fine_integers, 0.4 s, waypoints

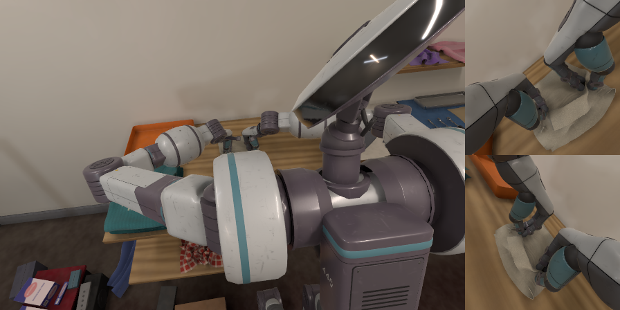R 707 76 802, -2 -2 -100, 88 47 -3, 5, tips 21 35 153, 30 58 153, 6 63 154. L 720 198 800, 0 -1 -100, -98 22 0, 0, tips 21 -57 149, 30 -66 153, 6 -63 150. Base. Camera -178 213 1660, 71 -3 -71, -11 -99 -6
70692,7619,80183,-16075,-26906,472,533,2125,3472,15298,2961,5834,15323,575,6257,15402,72011,19750,79987,19585,-24490,48,0,2130,-5693,14871,3046,-6617,15309,581,-6261,15046,0,0,0

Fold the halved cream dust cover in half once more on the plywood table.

70787,7568,79714,-16102,-26900,409,42,2583,7448,13839,2787,3706,14233,711,5012,14733,72123,19929,79461,19605,-24451,-48,0,2584,-8015,13712,2855,-4516,14305,656,-5815,14850,11,3,2
